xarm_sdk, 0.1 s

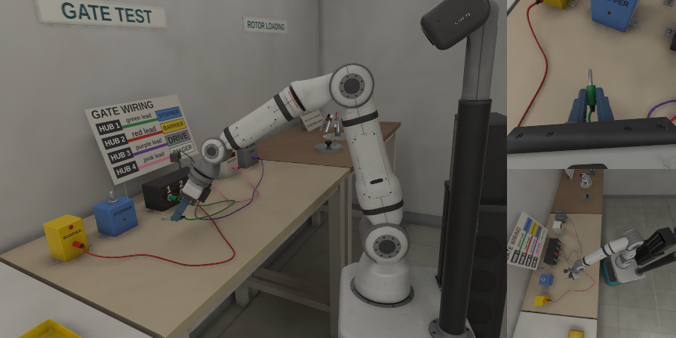R 614 61 67, 58 12 -80, 22 -98 1, 13. Base. Camera 144 885 463, 26 -92 -29, -96 -25 -8
arm.set_servo_cartesian([614.2, 60.9, 67.3, 179.4, -36.4, 12.9])
arm.set_gripper_position(103)
base.move(0.0, 0.0, 0.0)

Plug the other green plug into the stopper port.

arm.set_servo_cartesian([641.8, 70.1, 67.9, 179.4, -37.5, 2.7])
arm.set_gripper_position(0)
